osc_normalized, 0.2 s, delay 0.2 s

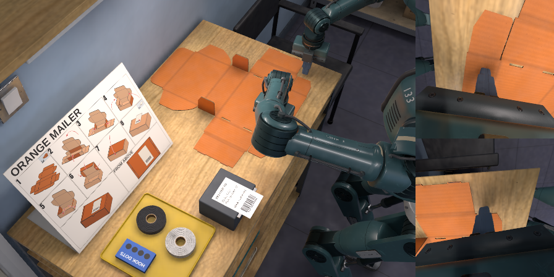R 438 -208 27, -1 -1 -100, -99 -16 1, 0. L 435 70 15, 2 1 -100, 100 0 2, 0. Base. Camera 160 909 1143, 30 -51 -81, -86 -51 0

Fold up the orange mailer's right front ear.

[0.000, 0.003, -0.009, 0.000, 0.000, 0.000, 0.99, 0.000, 0.000, 0.000, 0.000, 0.000, 0.000, 1.00, 0.000, 0.000, 0.000]
